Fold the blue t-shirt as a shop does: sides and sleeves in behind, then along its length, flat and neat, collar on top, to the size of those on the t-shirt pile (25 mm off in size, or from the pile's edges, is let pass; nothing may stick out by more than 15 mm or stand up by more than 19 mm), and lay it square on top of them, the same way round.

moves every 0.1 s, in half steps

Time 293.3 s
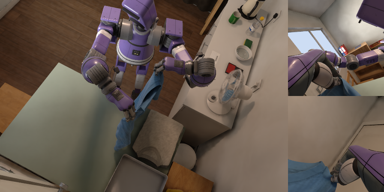C565 R530729329541581458557441442000t514539625i522548625m506549626r488547622e484759410 L559729388450586506586550489000t516460625i521449626m505449626r487453622e620767402

hold
hold
hold
hold
hold
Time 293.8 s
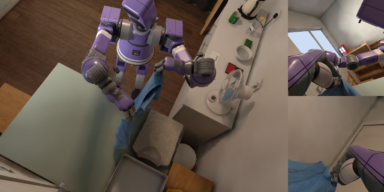C565 R530729329541581458557441442000t514539625i522548625m506549626r488547622e484759410 L559729388450586506586550489000t516460625i521449626m505449626r487453622e620767402

R498502501500494500500 L498502501500504500500
R495506503498490499500 L497504503499508498500
R493508502499486498500 L495506505499512496500
R491508502501482498500 L493508504499514496500
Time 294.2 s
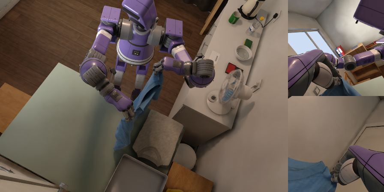C565 R529730330545580461560440447000t514539625i522548625m506549626r488547622e484759410 L558730389452587509586549483000t516460625i521449626m505449626r487453622e619767401

R491508504501478498500 L492508506499518496500
R490510506498478499500 L492510506499518496500
R491512504498478499500 L492510506499518496500
R491512504501478498500 L492510506499518496500e490492499
